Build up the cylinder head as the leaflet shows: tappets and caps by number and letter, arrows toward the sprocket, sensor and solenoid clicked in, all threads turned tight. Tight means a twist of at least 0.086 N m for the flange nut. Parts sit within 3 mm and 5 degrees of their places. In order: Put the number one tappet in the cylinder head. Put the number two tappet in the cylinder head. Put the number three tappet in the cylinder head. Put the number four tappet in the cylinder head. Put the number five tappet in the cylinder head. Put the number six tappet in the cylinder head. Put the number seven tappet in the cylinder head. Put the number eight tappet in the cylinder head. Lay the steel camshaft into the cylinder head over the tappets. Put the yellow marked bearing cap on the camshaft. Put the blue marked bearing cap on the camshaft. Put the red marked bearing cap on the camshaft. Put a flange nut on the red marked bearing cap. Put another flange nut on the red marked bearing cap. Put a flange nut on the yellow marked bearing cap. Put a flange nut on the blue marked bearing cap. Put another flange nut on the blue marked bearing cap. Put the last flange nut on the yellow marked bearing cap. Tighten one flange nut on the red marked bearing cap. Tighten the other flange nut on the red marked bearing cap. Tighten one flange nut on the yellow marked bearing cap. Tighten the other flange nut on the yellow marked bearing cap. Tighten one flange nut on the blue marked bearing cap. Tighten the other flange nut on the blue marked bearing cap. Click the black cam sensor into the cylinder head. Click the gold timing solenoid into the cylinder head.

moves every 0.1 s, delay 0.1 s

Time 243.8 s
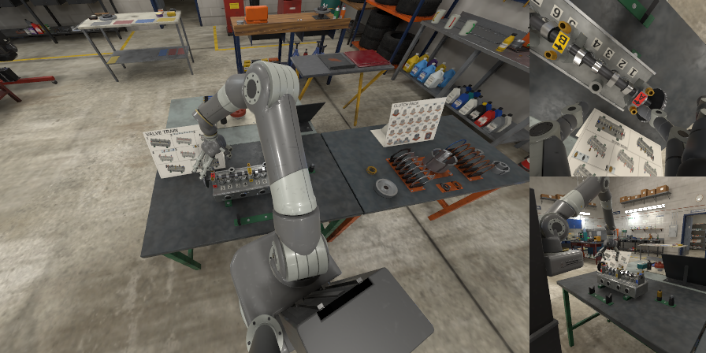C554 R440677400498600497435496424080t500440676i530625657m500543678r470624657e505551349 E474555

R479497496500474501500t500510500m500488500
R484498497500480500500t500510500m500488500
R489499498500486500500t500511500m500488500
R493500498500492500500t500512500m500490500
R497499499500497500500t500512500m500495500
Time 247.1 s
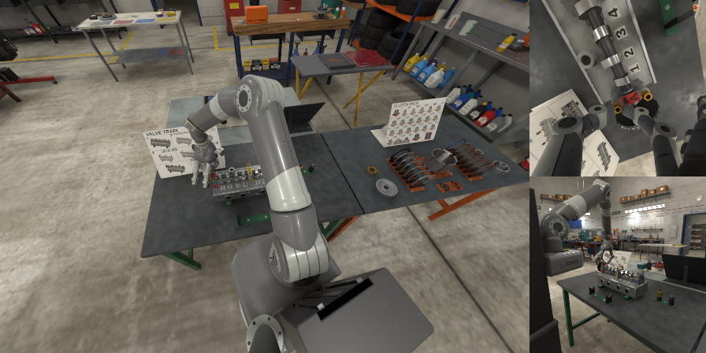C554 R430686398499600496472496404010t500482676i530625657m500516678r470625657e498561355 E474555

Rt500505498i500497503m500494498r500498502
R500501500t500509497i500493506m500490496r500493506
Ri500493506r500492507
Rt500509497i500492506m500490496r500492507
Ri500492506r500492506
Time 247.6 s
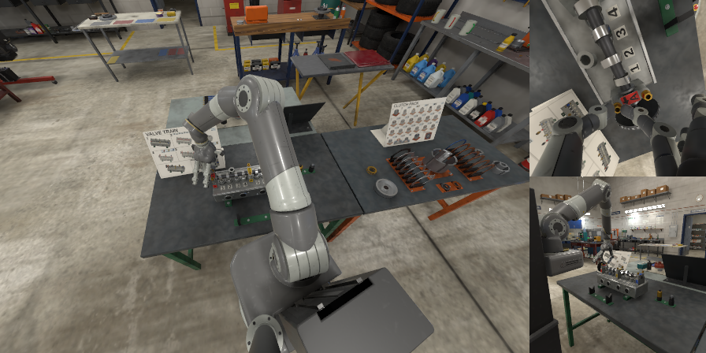C554 R430686398499600496472496404008t500483676i530619662m500515678r470619662e498561355 E474555

R500500499499504501500i500492506r500492506
R500500500498523501500i500492505r500493505
R500500500497544501500i500492505r500494504
R500500499498551501500i500492505r500497502e499492494
R500500499500550501500i500492505r500498501
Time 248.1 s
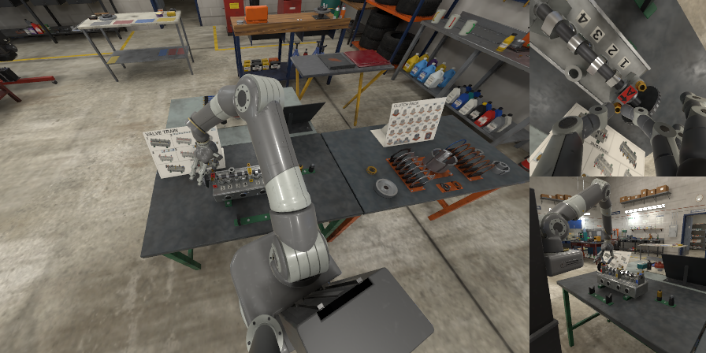C554 R430686398495600494433492426008t500483676i530607670m500515677r470608670e498560354 E474555

R500500499500550501500i500492505r500498501
R500500499500550500500
R499500499500549498500i500497501r500496502
R498500500500549497500
R498500500499550496500r500496502
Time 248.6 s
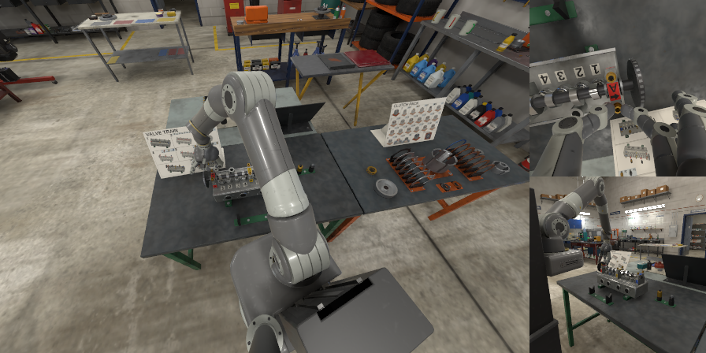C554 R430687398494600501401494513008t500483676i530597676m500515677r470604672e492555347 E474555

R499499501498552496500i500498501r500496502
R499500501498554497500
R499500501499554498500i500497501r500496502
R500499501499554499500
R500500501500554500500
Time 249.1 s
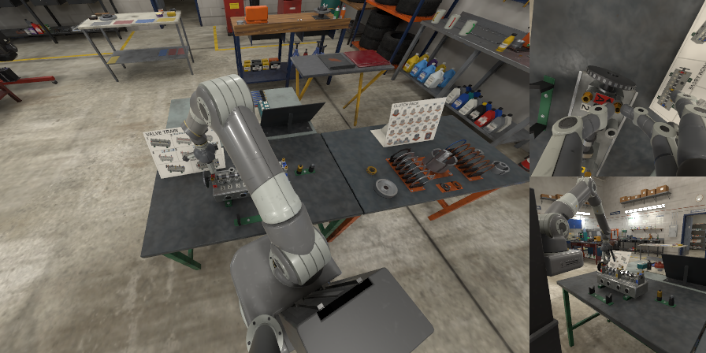C554 R430687398500600500460500592008t500483676i530595676m500514677r470599675e480555340 E474555

R500500500500554500500
R501499500500554500500
R501500500500554500500
R501500500501554500500
R501500500501554500500
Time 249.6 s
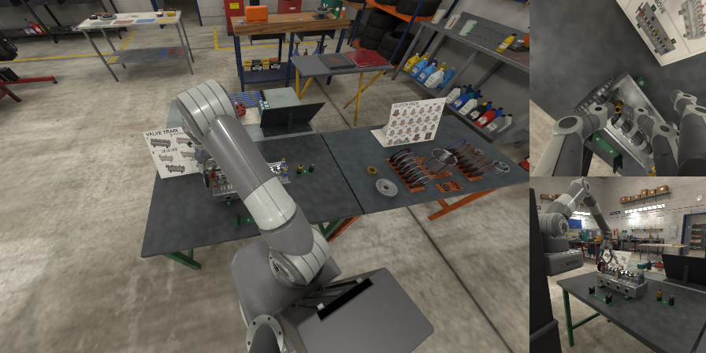C554 R430687398500600500560500580008t500483676i530594676m500515677r470598675e472555334 E474555

R501500500500554500500
R501500500500554500500
R501499499500554500500
R501499499500554500500
R500500500500554500500e485507488
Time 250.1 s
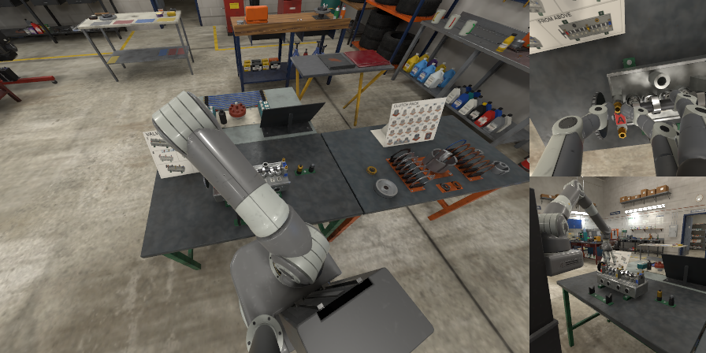C554 R430686398499600500599501487008t500483676i530594676m500514677r470598675e463557326 E474555

R500500499500544500500t500505498m500494498r500499500
R500499499500524500500t500501500m500499500r500499500
R500499499500508499500t500499500m500501500r500501500
Rt500497500m500503500r500501500
R501500500500500500500t500496500m500504500
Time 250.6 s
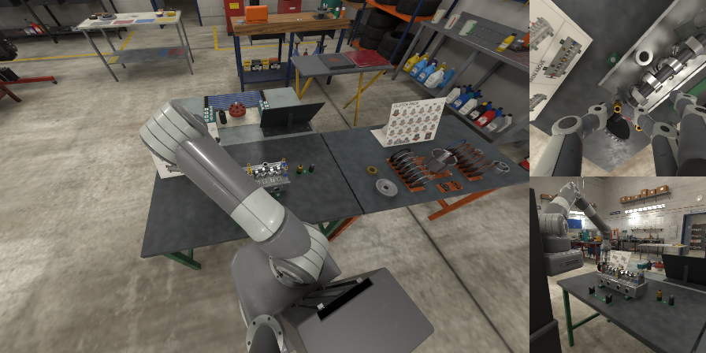C554 R430686398500600500579500438011t500482677i530594676m500516678r470598675e457560322 E474555

hold
Rt500497500i500502499m500501500r500501499
R500500500500488500500i500515492m500501500r500514492
R500500500500466500500t500499499i500517491r500516490
R500499501500449500500i500517490r500516490
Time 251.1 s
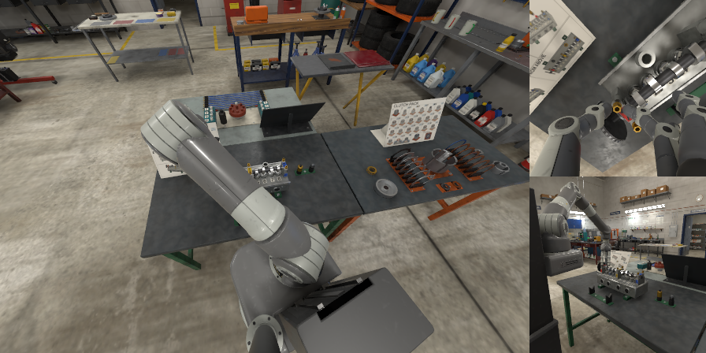C554 R431686398500600500587500450018t500478677i530602673m500519678r470605672e458559322 E474555

R500498501500444500500i500515490m500501500r500512491
R500499500500443500500i500513490r500511491
R500500500500443500500i500510492r500508493
R500499501500444500500
R500499500499444500500
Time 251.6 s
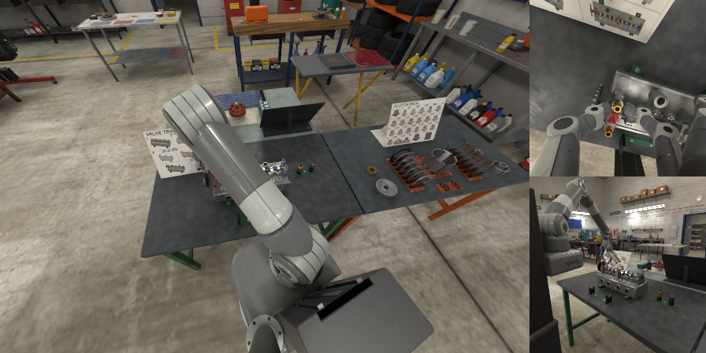C554 R430686398500600500584500554019t500477676i530623659m500520678r470623659e467556329 E474555

R500500500499444500500
R500500500500443500500i500501499r500501499
R500500500500443500500
R500500500500444500500
R500500500500444500500
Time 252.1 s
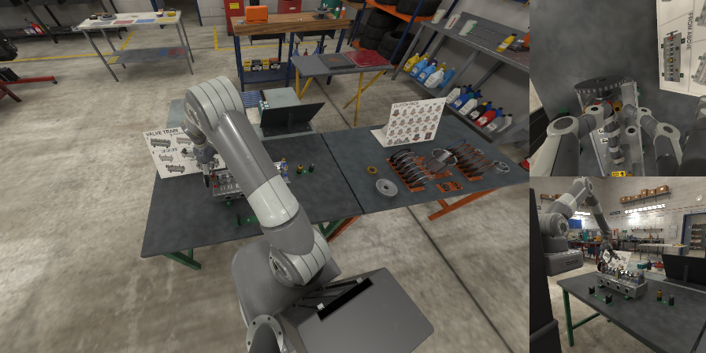C554 R430686398500600500490500599020t500477676i530625657m500520678r470625657e476554337 E474555

R500500500499444500500
R500500500500445501500
R500500500502446503500
R501500499502447504500
R501500499501449504500
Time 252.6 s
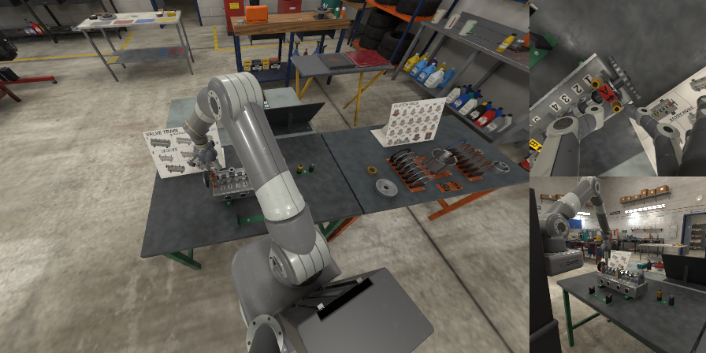C554 R430686398497600501408496538020t500477676i530625657m500520678r470625657e486554343 E474555

R501500500500451504500
R501500501500451503500
R501500501500451501500
R500501500500451500500
R499501500500451499500e512515516
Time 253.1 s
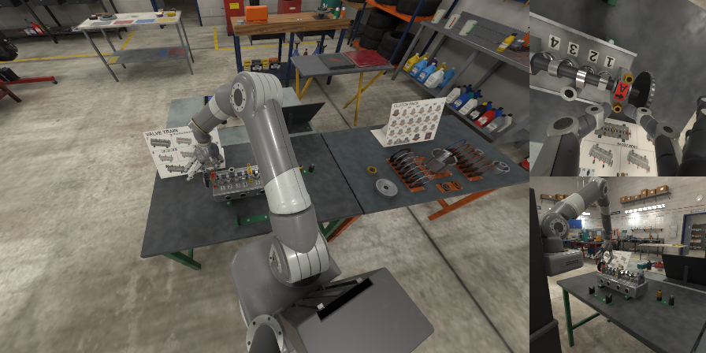C554 R430686398493600496416492446020t500477676i530625657m500520678r470625657e497557351 E474555

R499501501501450499500t500505500m500495500
R500500500503447498500
R500500499504455498500m500495500
R499501498503476499500t500505500m500495500
R500501500500503500500t500499500m500495500
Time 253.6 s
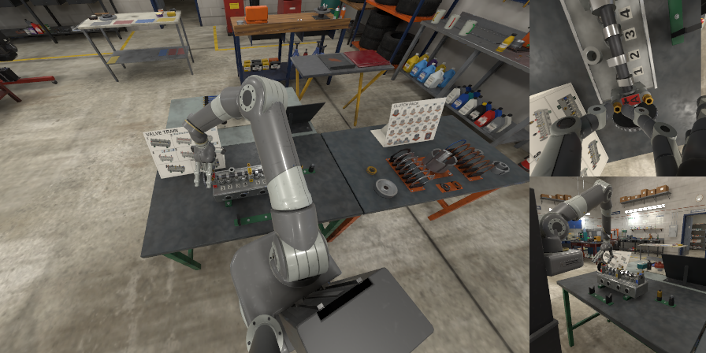C554 R430687398500600497490497401011t500481676i530625657m500516678r470625657e500562357 E474555

R500500501497533501500t500501500m500499500
R500501500496550502500t500503498i500498502m500495497r500498502e495495494
R501500500497553502500t500507497i500493506m500490495r500493506
R501499500498552501500t500508497m500488495e491488488
R501499500499551500500i500492506r500492506
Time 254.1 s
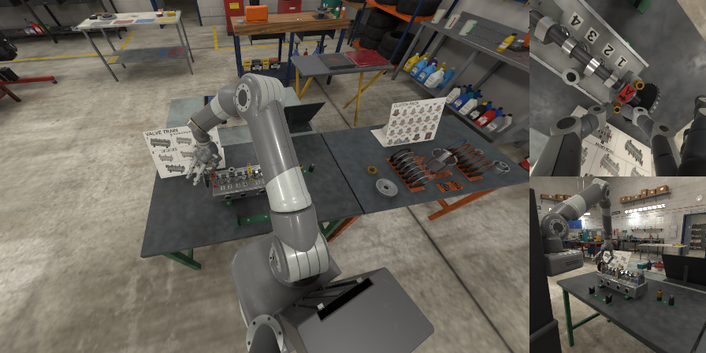C554 R430686398494600495427492432009t500482675i530621660m500514678r470621660e499560354 E474555

R500499499500550500500i500492506r500492506
R500499499501549499500i500492506r500492506
R500499499500549497500i500492505r500492505
R499499500499550496500i500492505r500492505
R499499500498552495500i500492505r500492505
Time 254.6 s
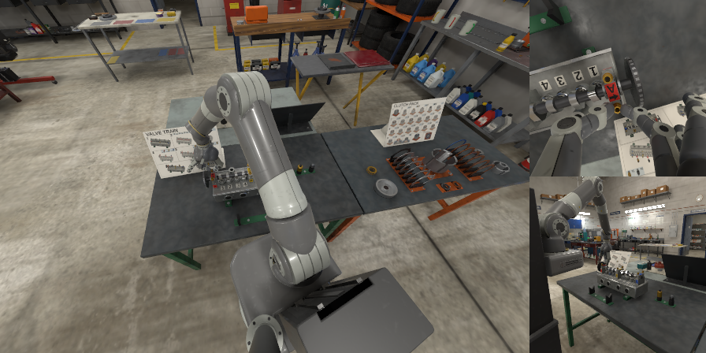C554 R430687398495600500403495522009t500482675i530609669m500514678r470609669e490554346 E474555

R499499500498554496500i500492505r500492505
R500499500499555498500i500492505r500492505
R500499500500556499500
R500499500500556500500
R500499500500556500500
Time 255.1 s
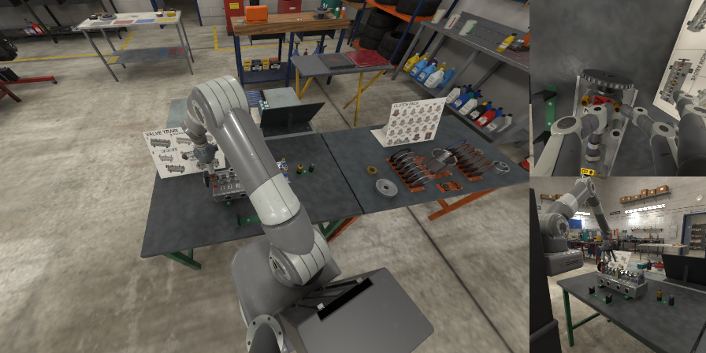C554 R430687398500600500472500596009t500482676i530599675m500514678r470599675e478555339 E474555

R501499500500557500500
R501499499500557500500
R500499499501556500500
R500499499501556500500
R500499499500556500500
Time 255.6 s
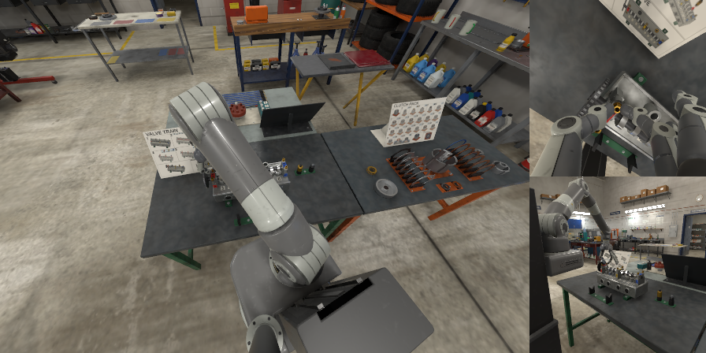C554 R430687398500600500573500568009t500482676i530598675m500514678r470598675e469555332 E474555

R500500499500556500500
R500500500500556500500
R500499500500557500500
R500500499500557500500
R500500500500544500500t500504499m500494498
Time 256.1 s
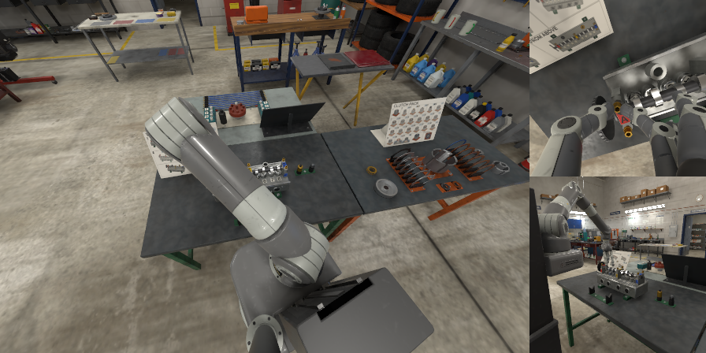C554 R430687398500600500594500465009t500482676i530598675m500514678r470598675e459559324 E474555

R500499500500522500500t500501500m500500501
R500499500500507499500t500498500m500502500
Rt500497500m500502500
Rt500496500m500503499
hold
